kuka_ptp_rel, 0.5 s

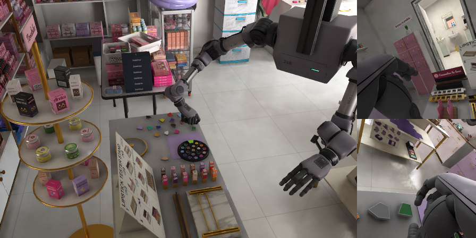R joints -24 58 87 96 -77 -118, 211 -499 39, 2 1 -100, -22 98 0, 18, tips 16 23 109, 23 69 110, 5 43 74, -11 40 66, -27 38 59. L joints 10 0 120 23 -65 -4, 571 188 312, 43 -34 -84, -86 13 -49, 96, tips 15 12 123, 26 -105 124, 5 -106 125, -16 -106 122, -40 -102 103. Torso joints 594. Base. Camera 1382 336 1102, -64 -50 -58, -62 79 0

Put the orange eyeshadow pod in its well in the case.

R: PTP_REL {A1 -0.56, A2 -3.29, A3 -1.49, A4 -18.17, A5 -14.01, A6 -28.86}
R: GRIP(18.8)
